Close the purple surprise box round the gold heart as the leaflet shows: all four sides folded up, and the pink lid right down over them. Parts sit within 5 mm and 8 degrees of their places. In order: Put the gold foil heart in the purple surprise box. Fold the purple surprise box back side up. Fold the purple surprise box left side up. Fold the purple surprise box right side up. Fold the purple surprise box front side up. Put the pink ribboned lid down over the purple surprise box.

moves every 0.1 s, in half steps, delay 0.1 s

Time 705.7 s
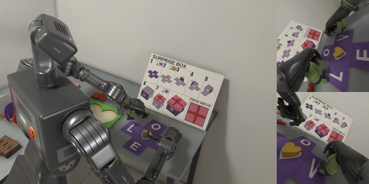C536 R551759515503588548545456578013t517527606i517567608m507543574r490540566l479539560e511730403 L515747535507598517401509486022t517479606i517427607m506457575r490460566l479461559e424693565

L540496470e549502482
L536506472
L534512473
Rt501497500 L526518478
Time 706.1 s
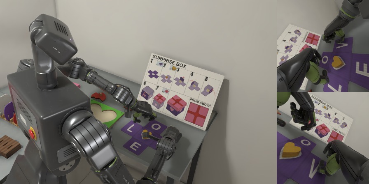C536 R551759515502587548545456578013t517527607i517567608m507543574r490540566l479539560e511730403 L524747529506598517401509486023t517480606i517427607m506457575r490460566l479461559e434693561

L520518484
Rt501496501 L513512489
Rt501496501 L506508494
L499502497
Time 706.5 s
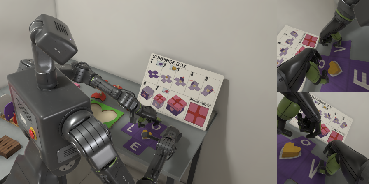C536 R551759515502587548545456578013t517527606i517567608m507543574r490540566l479539560e511730403 L529750525506598517401509486023t517480607i517427607m506457575r490460566l479461559e439696558

Rt501496501 L495494502
L489474508
L481452514
L472436521e477464528
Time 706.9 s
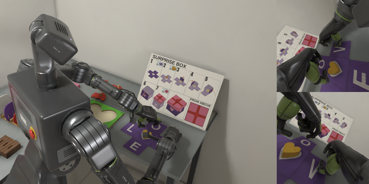C536 R551759515502587548545456577013t517527606i517567608m507543574r490540566l479539560e511730403 L528749525506598517401509486023t517480607i517427607m506457575r490460566l479461559e438696558

L470434525e476458530
L481458514
L493486505
R494512499
